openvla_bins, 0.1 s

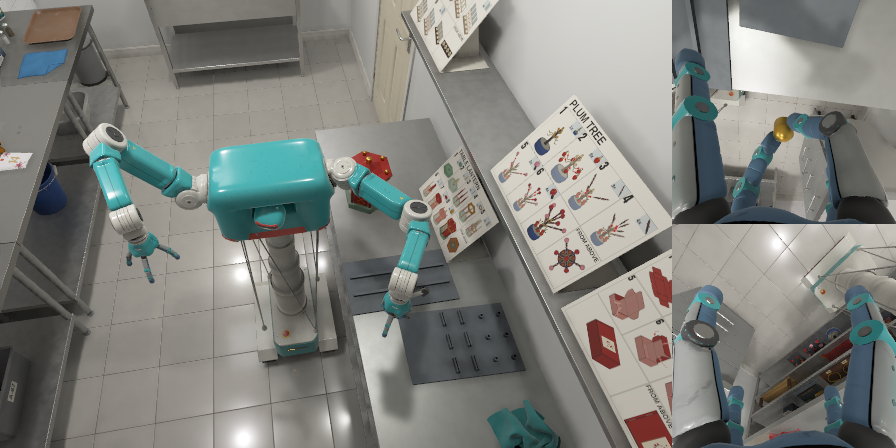R -575 113 1361, 0 59 81, 99 -13 10, 126, tips 0 -73 123, 72 0 123, 0 72 123, -72 0 123. L 185 288 1377, -1 59 81, 89 38 -27, 12, tips 0 13 122, 85 0 118, 0 -13 122, -75 0 122. Base. Camera 2451, 0 -59 -81

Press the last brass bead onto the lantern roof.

128 128 128 128 128 128 255 128 128 128 128 128 128 128 128 128 128 128 128 128 128 128 128 128 128 0 128 128 128 128 128 128 128 128 128 128 128 128 104 128 128
